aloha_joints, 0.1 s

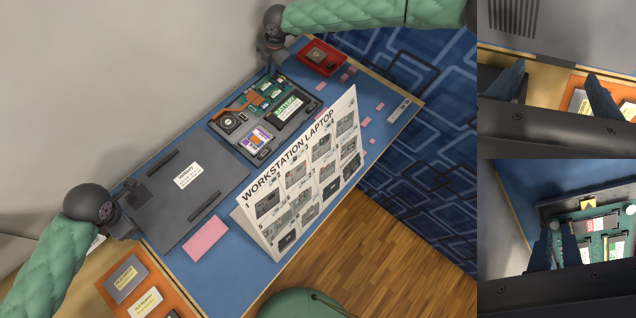R joints 83 59 -107 77 91 -65 108, 832 -584 41, 2 0 -100, -100 0 -2, 14. L joints 60 38 -76 104 66 -90 -27, 730 115 67, 0 0 -100, -100 0 0, 80. Torso joints 801. Base. Camera 401 -6 793, 31 -29 -90, -71 -70 -2
[1.050, 0.665, -1.330, 1.818, 1.147, -1.569, -0.469, 0.73, 1.442, 1.035, -1.869, 1.349, 1.587, -1.134, 1.888, 0.13, 0.801, 0.000, 0.000, 0.000]

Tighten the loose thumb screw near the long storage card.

[1.052, 0.665, -1.330, 1.822, 1.148, -1.573, -0.466, 0.73, 1.440, 1.054, -1.863, 1.353, 1.588, -1.132, 1.873, 0.13, 0.799, 0.000, 0.000, 0.000]
